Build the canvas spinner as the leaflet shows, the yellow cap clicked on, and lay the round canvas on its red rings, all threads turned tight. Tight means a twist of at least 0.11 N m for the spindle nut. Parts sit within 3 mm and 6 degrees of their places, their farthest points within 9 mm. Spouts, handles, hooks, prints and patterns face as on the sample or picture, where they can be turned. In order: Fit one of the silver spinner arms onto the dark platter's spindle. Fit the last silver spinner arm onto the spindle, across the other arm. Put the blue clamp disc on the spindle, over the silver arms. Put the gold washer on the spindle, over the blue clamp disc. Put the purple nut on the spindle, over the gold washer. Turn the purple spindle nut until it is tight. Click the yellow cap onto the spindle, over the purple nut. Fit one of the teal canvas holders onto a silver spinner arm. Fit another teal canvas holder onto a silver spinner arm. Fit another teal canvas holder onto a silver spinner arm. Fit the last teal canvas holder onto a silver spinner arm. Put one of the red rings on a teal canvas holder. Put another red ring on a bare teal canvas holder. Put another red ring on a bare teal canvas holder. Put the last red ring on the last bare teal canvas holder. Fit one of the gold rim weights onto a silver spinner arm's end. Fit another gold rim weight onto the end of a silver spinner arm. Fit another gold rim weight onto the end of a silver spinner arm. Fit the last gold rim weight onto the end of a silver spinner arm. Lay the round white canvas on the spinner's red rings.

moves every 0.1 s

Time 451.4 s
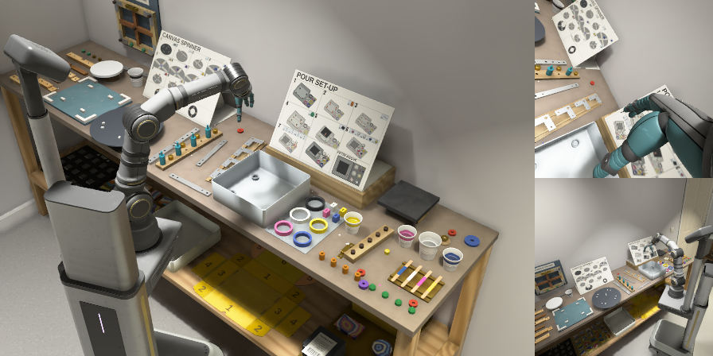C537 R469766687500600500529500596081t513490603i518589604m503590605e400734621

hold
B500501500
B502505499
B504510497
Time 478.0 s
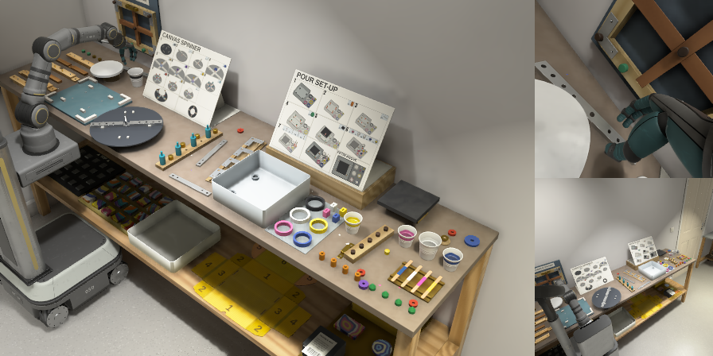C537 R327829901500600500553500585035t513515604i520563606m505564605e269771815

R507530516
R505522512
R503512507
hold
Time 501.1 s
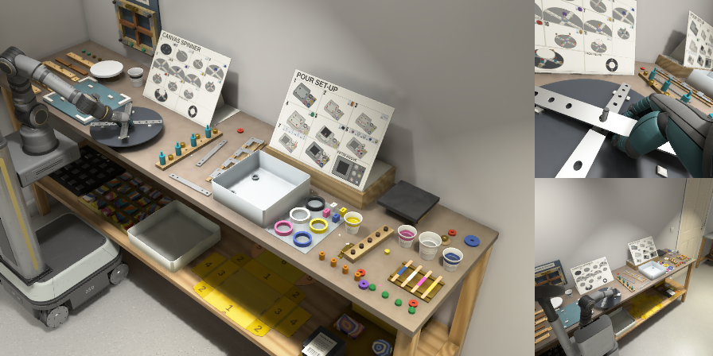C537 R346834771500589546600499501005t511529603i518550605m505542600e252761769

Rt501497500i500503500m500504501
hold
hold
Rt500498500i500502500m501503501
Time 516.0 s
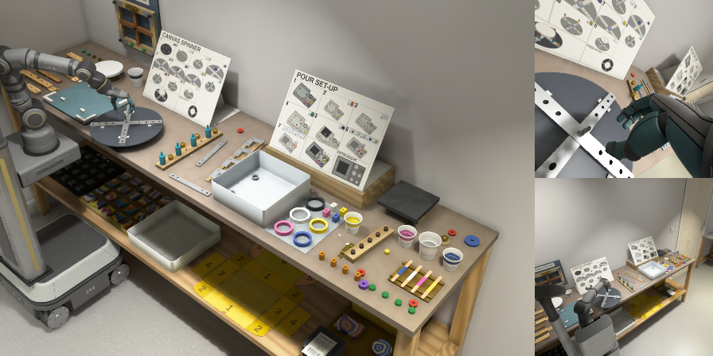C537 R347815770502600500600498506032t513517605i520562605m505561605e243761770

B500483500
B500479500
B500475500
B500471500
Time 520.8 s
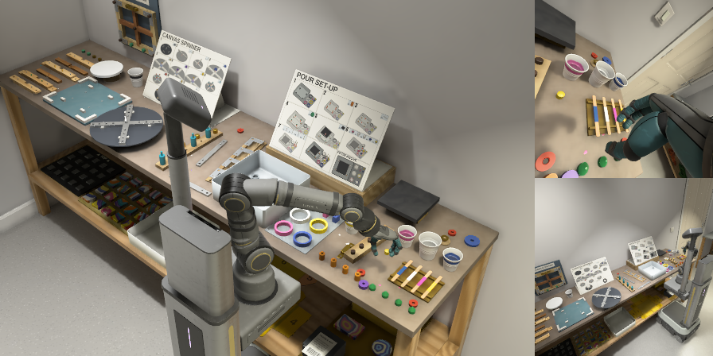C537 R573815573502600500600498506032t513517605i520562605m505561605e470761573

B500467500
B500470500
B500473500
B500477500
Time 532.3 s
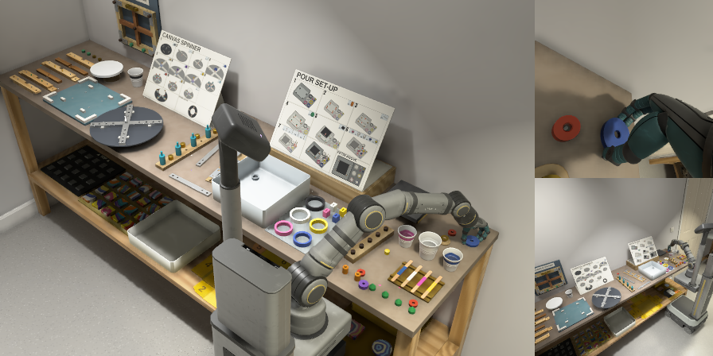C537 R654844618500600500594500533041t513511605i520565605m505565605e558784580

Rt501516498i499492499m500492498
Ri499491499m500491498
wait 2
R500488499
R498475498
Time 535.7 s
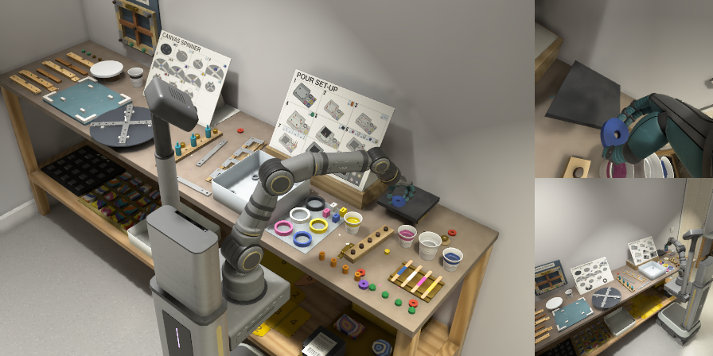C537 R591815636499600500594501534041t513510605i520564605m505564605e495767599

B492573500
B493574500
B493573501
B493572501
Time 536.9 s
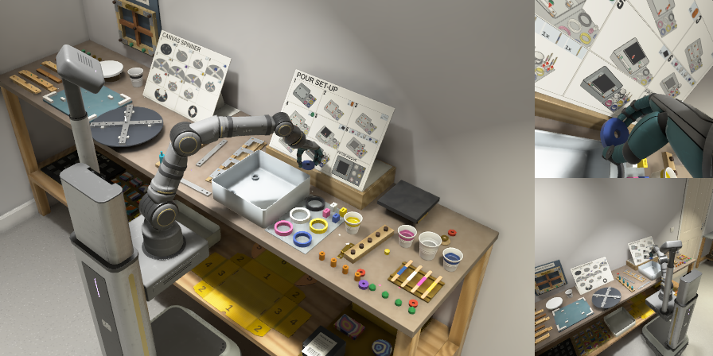C537 R522815684500600500594501534041t513510605i520564605m505564605e426767648

B497536500
B497530500
B497523500
B498515500
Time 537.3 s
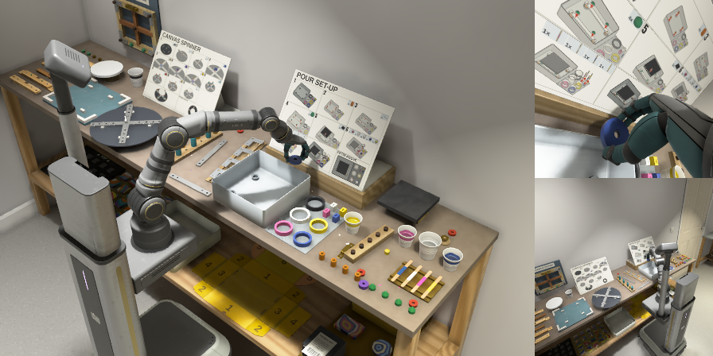C537 R512815690500600500594501534041t513510605i520564605m505564605e415767656

B499507500
hold
hold
hold
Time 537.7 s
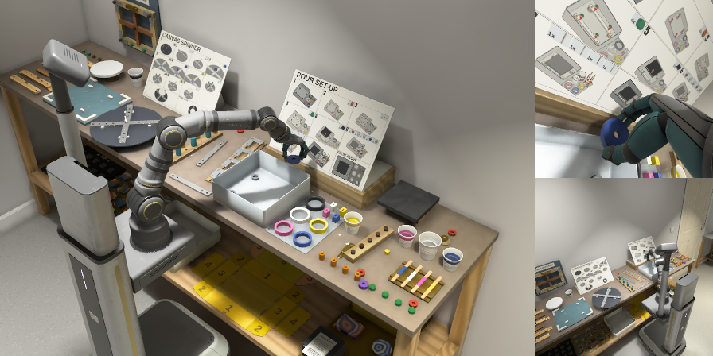C537 R512815691499600500594501534041t513510605i520564605m505564605e413766657

hold
R487500507500495500500
R473500515500490500500
R457500523500485500500
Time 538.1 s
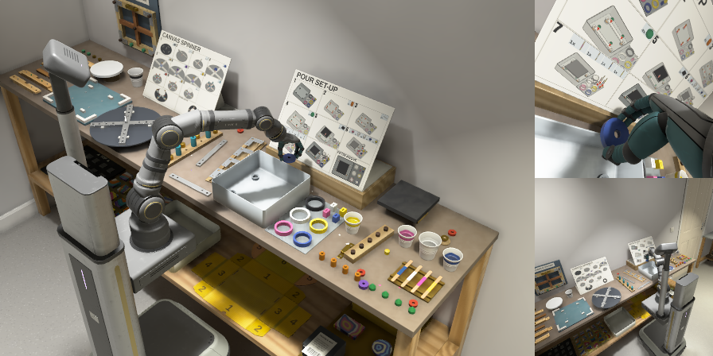C537 R508815693500600500592500539041t513510605i520564605m505564605e411765655

R449501528500482500500t499511499i500495499m499494498
R445501530500480500500t499512498i500494499
R444501531500479501500t500514498m500493498
R444501531500479501500t501516498i500493499m500492498
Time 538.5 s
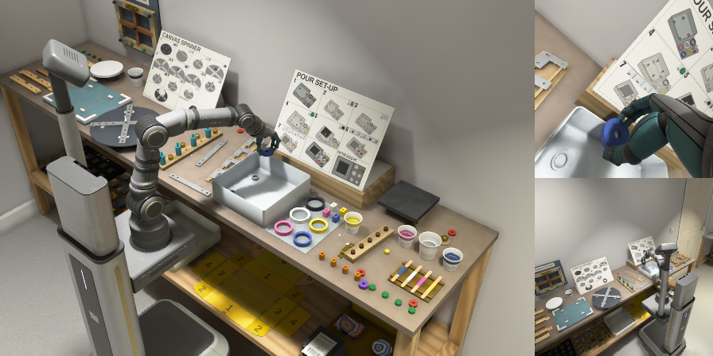C537 R485816705500600500578500562041t512510604i520564605m505564605e400761649

R444501531500480501500
R444501530500480500500t501516498
R444501530500480501500
R444501530500479501500
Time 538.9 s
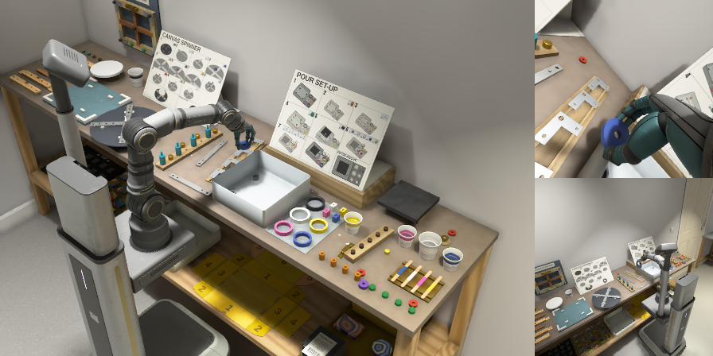C537 R467816714501600499562500578041t512510604i521563605m505564605e392760644

R444501531500479501500
R444501531500479500500
R444500531500480500500
R445500530500480501500
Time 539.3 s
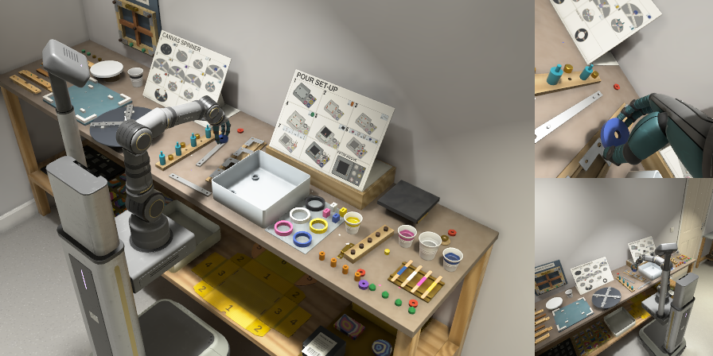C537 R443816727501600499537500593041t512510604i521563605m505564605e388760641

R445501530500480501500t502515498i499494499
R445501530501480501500t502513498m500493498
R444501530501480501500t502511499i499495499m500494498
R444501530500479501500t501511499
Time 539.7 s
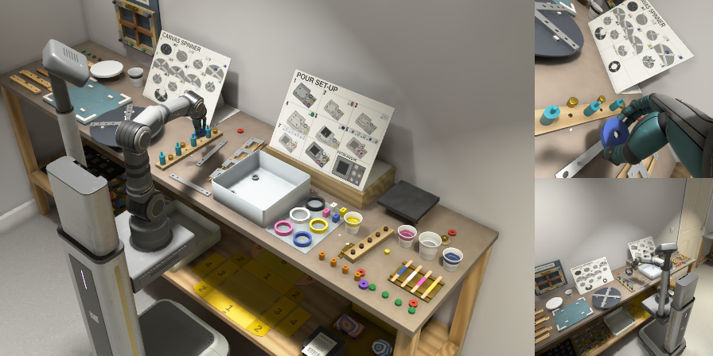C537 R422817737500600500512500599041t513510604i521564605m505564605e387760641

R445501531500479500500
R445501531500479500500t500513499m500494499
R445501530500480501500t500514498i499494499
R445501530500480501500t500516498i499493499m500493498
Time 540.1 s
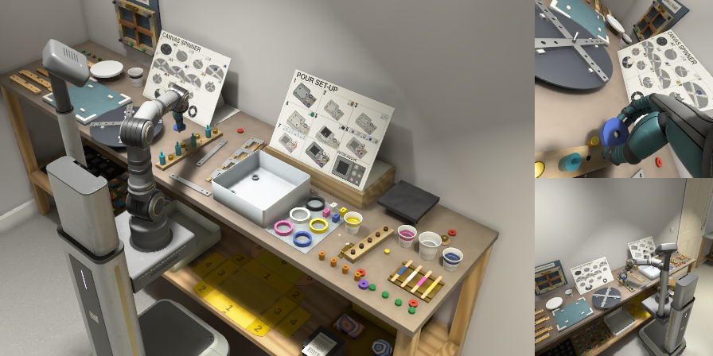C537 R404817747501600499488501599041t513510605i520564605m505564605e389760647

R444501530501480501500t500514498i499494499m500493498
R444501531501480500500t501515498i499493499m500492498
R444501530501480500500t501516498
R445501530500480501500
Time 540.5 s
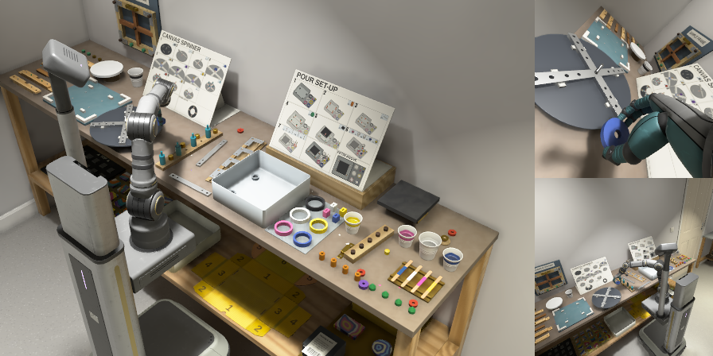C537 R380818759501600500461501592041t513510604i520563605m505564605e391761657

R445501530500479501500
R445500530501479501500
R445501530501480501500
R447502529501481501500
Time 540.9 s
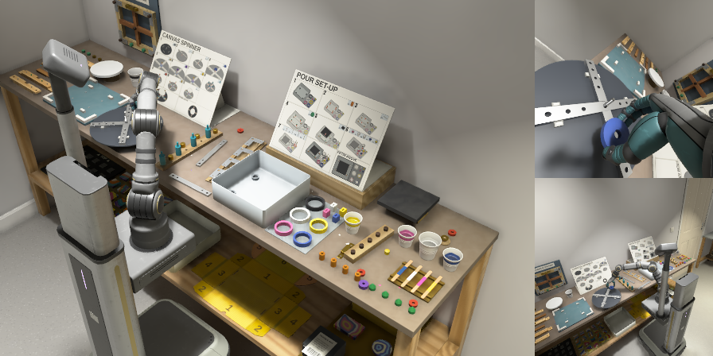C537 R360818770500600500438501578041t513510604i520564605m505564605e391767672

R450503528501482500500
R461505522501485500500
R472505515501489501500t500514498i499494499m500493498
R486504507t500512499m500494499
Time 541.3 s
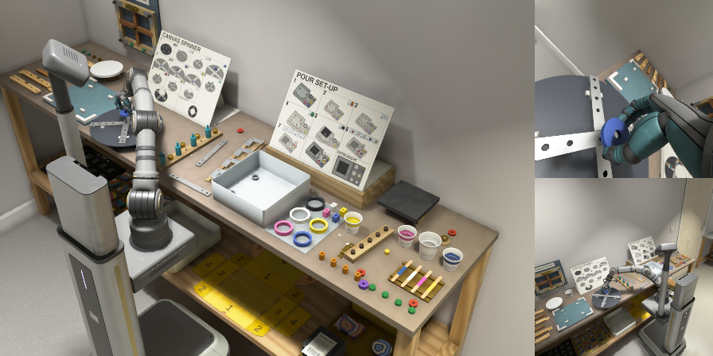C537 R345821778500600500425500566041t513510604i520564605m505564605e387777686

R495501503t500511499i500495500
hold
R501499500500500500500
hold
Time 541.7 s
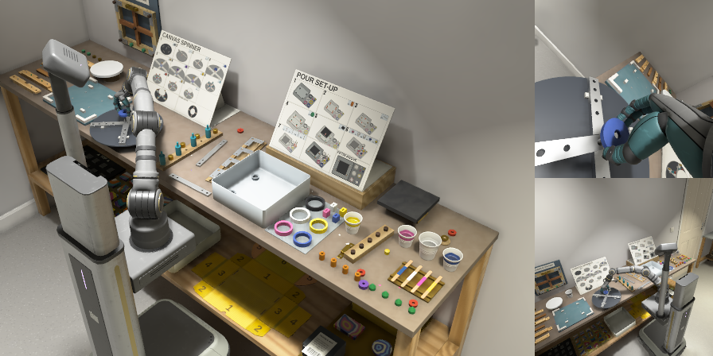C537 R345821778500600500424500565041t513510605i521564606m505564605e387778687

hold
R502501498
R503504498
R503505499
R501505502
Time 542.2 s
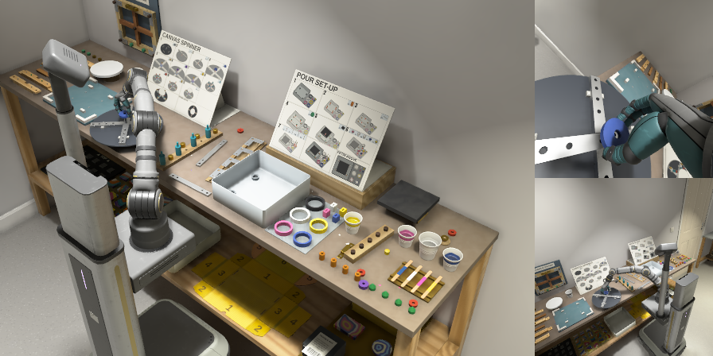C537 R345822778500600500424500566041t513510605i521564606m505564605e387778687

R500504501
R500504500
R501502499
hold
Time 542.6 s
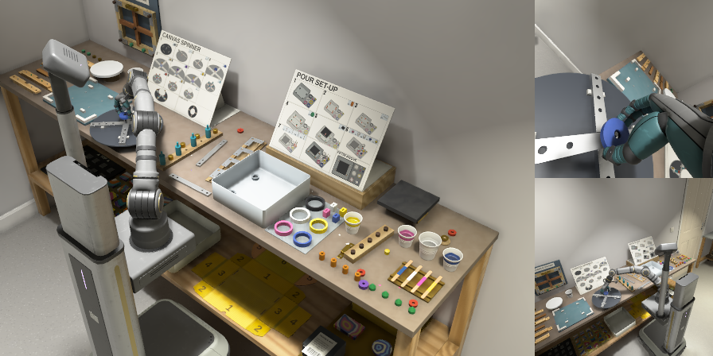C537 R345824778500600500424500565041t513510605i521564606m505564605e387778688

hold
hold
R501504499
R501510499
R501514499
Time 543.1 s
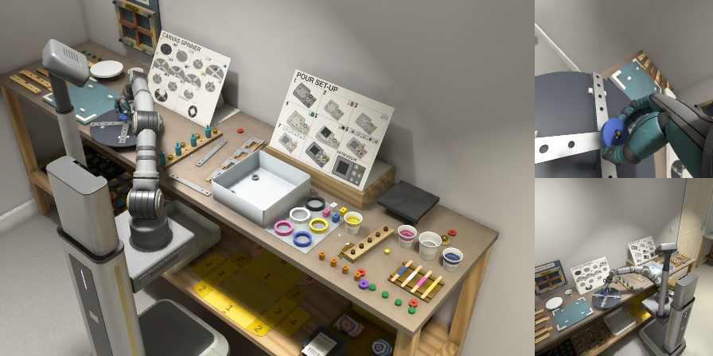C537 R345825778500600500424500565041t513510605i521564606m505564605e387778687

R501514500
R501512500
R501511500
hold
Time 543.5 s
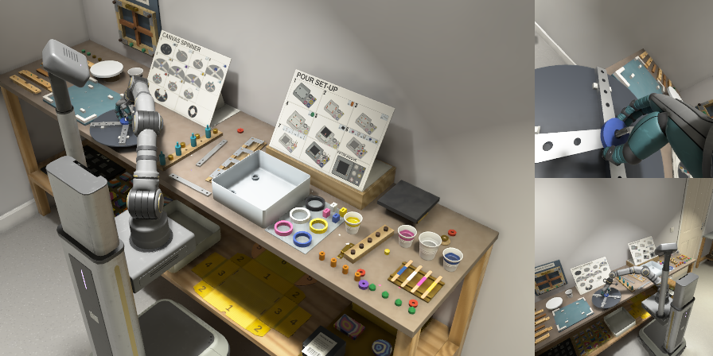C537 R345831778500600500424500565041t513510605i521564606m505564605e388779688

hold
R501500499
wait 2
Rt501509499i499496499m500495498
Rt500503500i500499500m500498500
Rt500499500i500501500m500501500
Rt500499500i500501500m500501500
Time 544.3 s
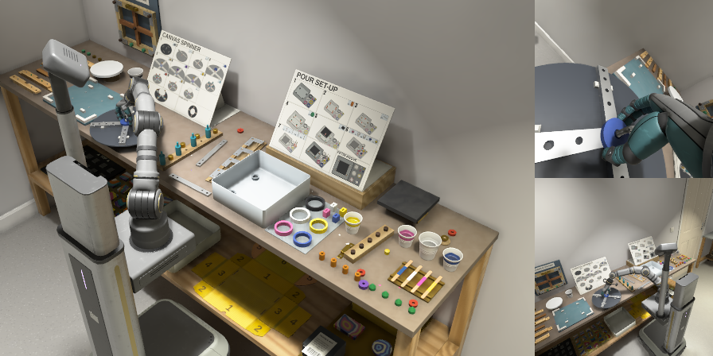C537 R345831778500600500424500565044t513509605i521565606m505565605e388779688

Rt500498500i500502500m500502500
Rt500498500i500503500m500502500
Rt500495500i500508500m500507500
Rt500497500i500509500m500507500
Rt500499500i499505500m500505500
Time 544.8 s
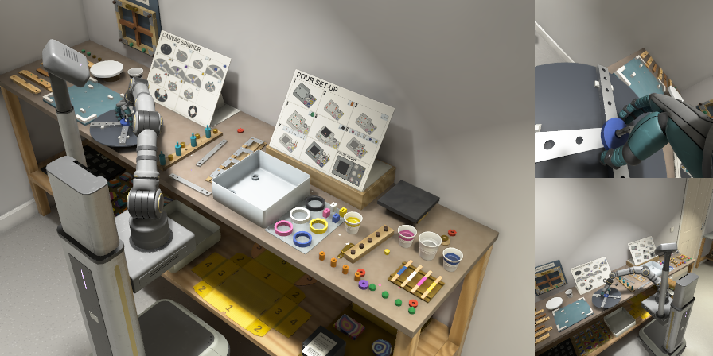C537 R345831778500600500424500565055t513505605i521573606m505572605e388779688

Rm500501500
Rt500501500i500499500
Ri500499500
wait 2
R501489500
R501477500
R501466499
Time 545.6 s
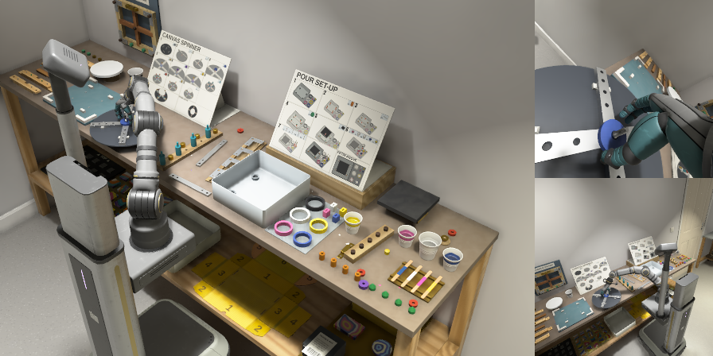C537 R345828778500600500424500566054t513506605i520573606m505573605e388778688

R501463499
R501468499
R501476500
R501486500
